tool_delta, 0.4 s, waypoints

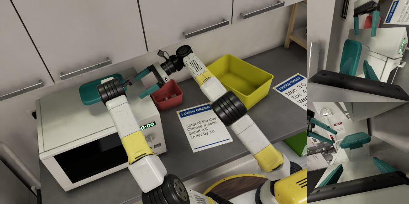R -193 821 937, -89 31 -33, -35 1 94, 110. L -274 730 809, -24 67 70, 24 74 -63, 40. Camera 1155, -10 70 71, 99 15 0

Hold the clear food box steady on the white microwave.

R500507503500500499500 L500498502501498501500
